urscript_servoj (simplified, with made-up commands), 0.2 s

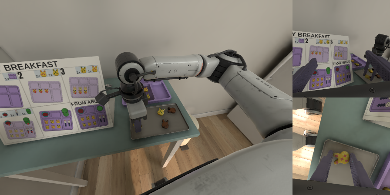R joints 88 26 -82 115 -89 97 -1, 363 -63 888, 0 0 -100, 100 -1 0, 43. L joints -7 29 68 138 -63 85 -3, 324 298 1104, 71 -70 -6, -64 -68 34, 128. Torso joints 291. Base. Head -20 45. Camera 146 -28 1263, 67 -24 -71, -34 -94 0
right: servoj([1.5343, 0.4574, -1.4298, 2.0070, -1.5470, 1.6950, -0.0098])
right: rq_move(170)
left: servoj([-0.1299, 0.4978, 1.1832, 2.4168, -1.0982, 1.4884, -0.0510])
left: rq_move(0)
set_torso([0.291])
set_base([0.000, 0.000, 0.0000])
set_head([-0.3504, 0.7837])

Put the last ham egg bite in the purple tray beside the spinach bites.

right: servoj([1.6030, 0.4610, -1.3740, 1.9333, -1.4669, 1.7546, -0.0126])
right: rq_move(173)
set_base([0.000, 0.000, 0.0003])
